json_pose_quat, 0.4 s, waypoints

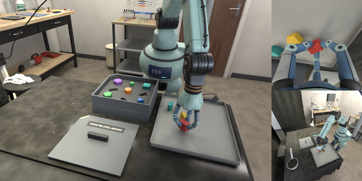R 504 185 810, 1 0 -100, 97 -24 1, 25, tips 0 -21 146, 18 10 145, -18 10 146. Base. Camera 1091 143 1280, -83 -23 -51, -29 96 3
{"arm": {"position": [0.504, 0.185, 0.810], "rotation": [0.002, 0.786, 0.618, 0.005], "gripper": 0.025, "thumb": [0.000, -0.021, 0.146], "index": [0.018, 0.010, 0.145], "middle": [-0.018, 0.010, 0.146]}, "base": [0.000, 0.000, 0.000]}

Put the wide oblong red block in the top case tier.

{"arm": {"position": [0.465, 0.072, 0.902], "rotation": [0.000, 0.640, 0.768, 0.003], "gripper": 0.011, "thumb": [0.000, -0.014, 0.143], "index": [0.007, 0.005, 0.141], "middle": [-0.008, 0.003, 0.141]}}
